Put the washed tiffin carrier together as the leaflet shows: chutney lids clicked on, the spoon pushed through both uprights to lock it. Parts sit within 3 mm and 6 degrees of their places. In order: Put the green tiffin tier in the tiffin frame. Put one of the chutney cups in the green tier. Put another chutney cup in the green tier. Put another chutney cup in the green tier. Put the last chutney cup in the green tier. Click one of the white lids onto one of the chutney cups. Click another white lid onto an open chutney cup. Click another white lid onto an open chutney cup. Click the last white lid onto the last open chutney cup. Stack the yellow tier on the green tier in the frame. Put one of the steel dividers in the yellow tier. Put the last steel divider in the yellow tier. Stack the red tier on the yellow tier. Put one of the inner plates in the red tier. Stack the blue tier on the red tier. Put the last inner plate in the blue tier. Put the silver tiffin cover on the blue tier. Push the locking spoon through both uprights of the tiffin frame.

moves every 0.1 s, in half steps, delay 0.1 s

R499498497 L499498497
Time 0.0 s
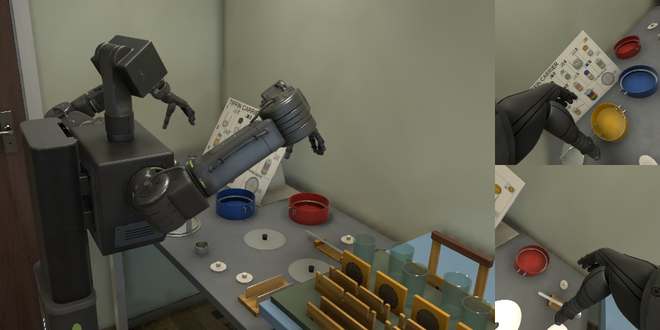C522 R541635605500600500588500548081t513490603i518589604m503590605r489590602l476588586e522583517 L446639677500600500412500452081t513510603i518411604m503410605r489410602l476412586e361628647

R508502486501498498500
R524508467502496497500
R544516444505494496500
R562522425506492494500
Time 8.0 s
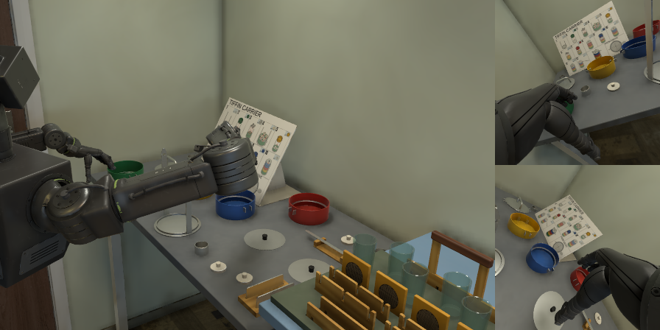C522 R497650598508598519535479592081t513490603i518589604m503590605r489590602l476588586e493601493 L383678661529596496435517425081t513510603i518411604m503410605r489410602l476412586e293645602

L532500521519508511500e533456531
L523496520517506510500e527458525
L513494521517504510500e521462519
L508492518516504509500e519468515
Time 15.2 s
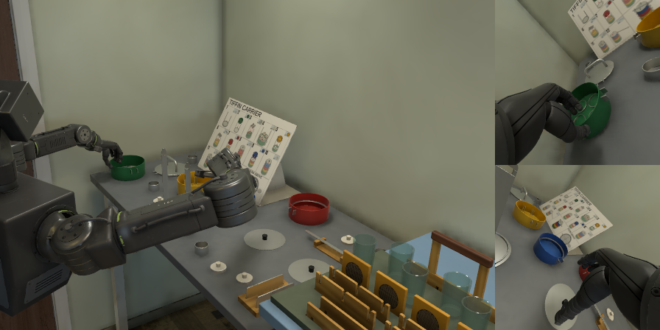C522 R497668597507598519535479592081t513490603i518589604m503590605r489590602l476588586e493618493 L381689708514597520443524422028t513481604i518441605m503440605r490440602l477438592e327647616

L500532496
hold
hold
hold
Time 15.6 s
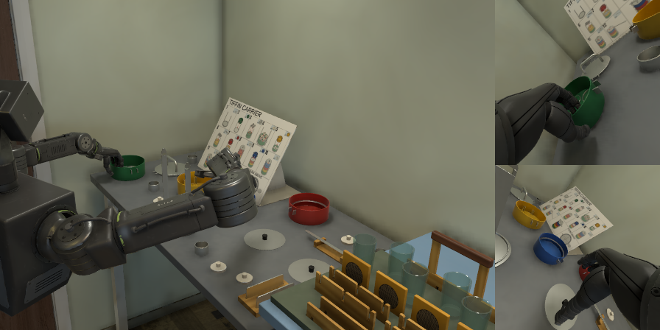C522 R497668597507598519535479592081t513490603i518589604m503590605r489590602l476588586e493618493 L382695708515597520443525422028t513481604i518441605m503440605r490440602l477438592e328650616

hold
hold
hold
hold
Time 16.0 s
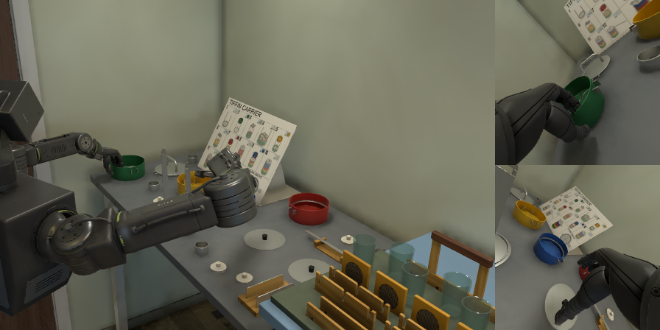C522 R497668597507598519535479592081t513490603i518589604m503590605r489590602l476588586e493618493 L382695708515597520443525422028t513481604i518441605m503440605r490440602l477438592e328650616

hold
Lt500496500i500504500m500504500r500505500l500505500
hold
Li500504500m500504500r500505500l500505500
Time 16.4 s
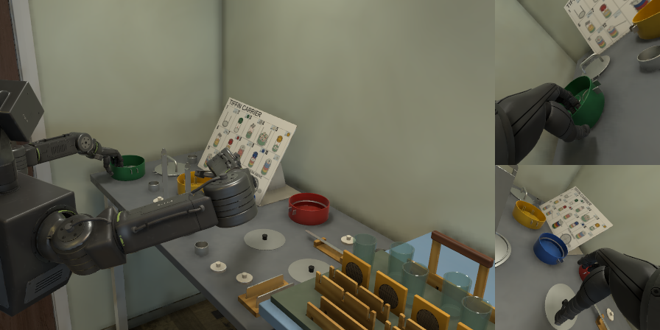C522 R497668597507598519535479592081t513490603i518589604m503590605r489590602l476588586e493618493 L382695708515597520443525422025t513479604i518442605m504442605r490442602l477440592e328650616

Lt500497500i500504500m500504500r500505500l500505500
Lt500497500i500504500m500504500r500505500l500505500
Li500505500m500504500r500505500l500506500
Lt500497500i500505500m500504500r500505500l500501500
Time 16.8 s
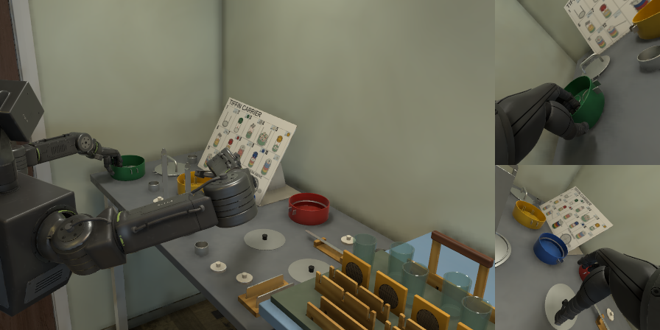C522 R497668597507598519535479592081t513490603i518589604m503590605r489590602l476588586e493618493 L382695709515597520443525422016t513475604i518447605m504447605r490448602l477446592e328650616

Lt500497500i500505500m500504500r500505500
Lt500497500i500505500m500504500r500505500
Lt500497500i500505500m500504500r500506500
Lt500496500i500505500m500504500
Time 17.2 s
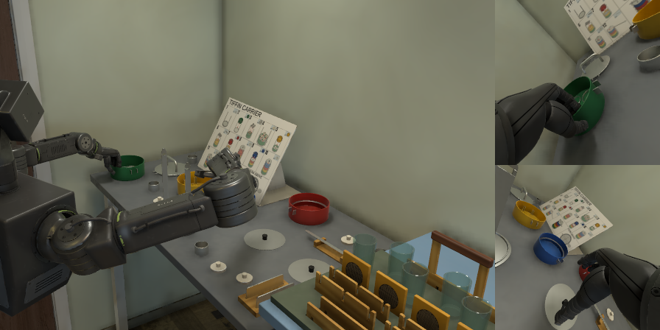C522 R496668597507598519535479592081t513490603i518589604m503590605r489590602l476588586e493618493 L382695708515597520443525422007t513472604i518453605m504451605r490454602l477447592e328650616

Li500505500m500504500r500501499
Lt500496500m500504500
Lt500495499i500504499m500501500r500502499l500501500
Lt502482492i499511495m500503498l500502500
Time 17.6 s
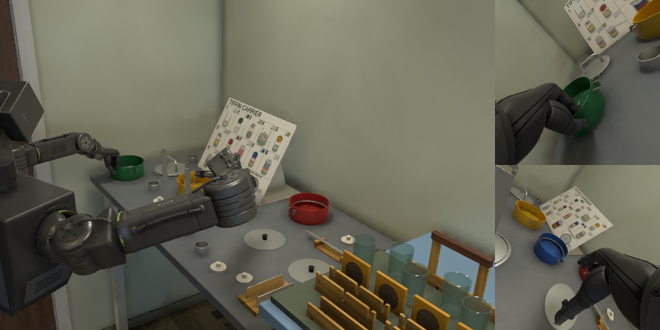C522 R497668597507598519535479592081t513490603i518589604m503590605r489590602l476588586e493618493 L382695708515597520443525422000t513469604i518457606m504456605r489456602l477446592e328650616

Lt504470484i498518491m500506496r501504498
L496482491t505467480i498519489m500507495r501505498l501503499
L487452483t504468481i497520489m501507496r501506497l501503499
L472426465i498522489
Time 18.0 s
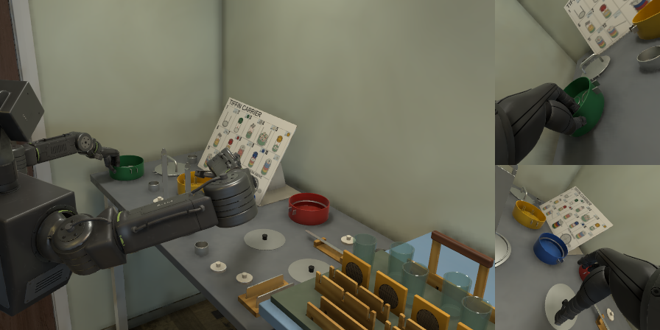C522 R497668598507598519535479592081t513490603i518589604m503590605r489590602l476588586e493618493 L381694708514597520443525422000t514466603i517458605m503458603r490457602l477449592e327650616

L451414441500502500500i498523488l500501500e392452486
L436412423501504498500
L427414414
L428414410
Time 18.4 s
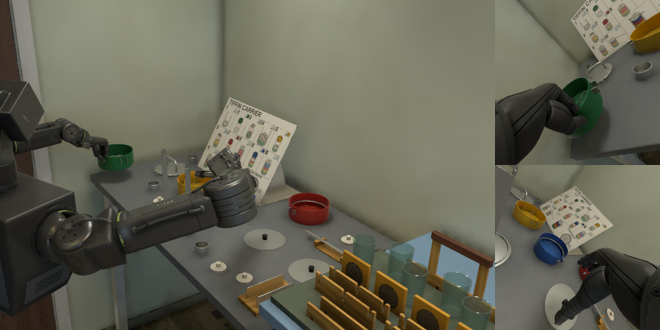C522 R496668597507598519534479592081t513490603i518589604m503590605r489590602l476588586e493618493 L373679699515597521442525422000t514466603i517458605m505459603r489458601l477451591e310643613

L433414408500504500500
L442414404
L455414398498504499500
L471416391498504499500
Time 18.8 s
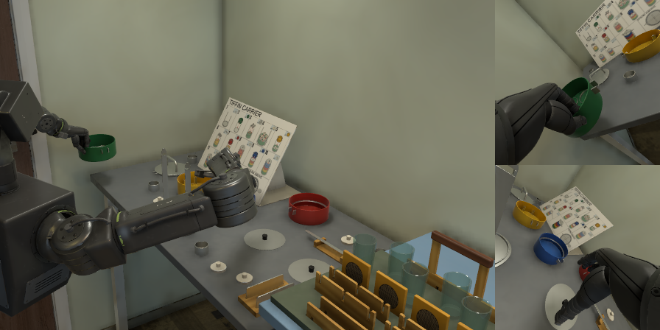C522 R496668598507598519534479592081t513490603i518589604m503590605r489590602l476588586e493618493 L362665683515597521441526423000t514466603i517458605m505459603r489458601l477451591e290638605

L486420385
L504424382500504500500
L519430379500504500500
L535434379500506500500
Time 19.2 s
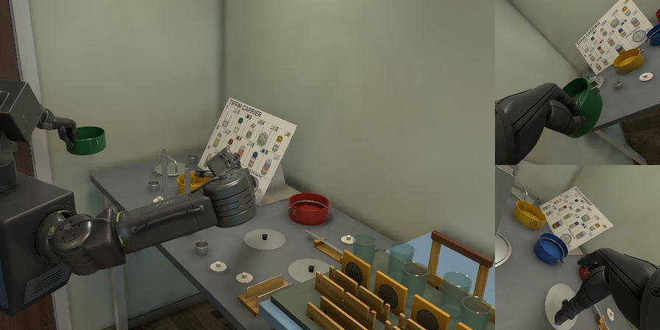C522 R496668597507598519534479592081t513490603i518589604m503590605r489590602l476588586e493618493 L360652663516596521440526424000t514466603i517458605m505459603r489458601l477451591e280636596

L544438380
L550440381501504498500
L552442382e517476514
L555444381501504498500e527466520
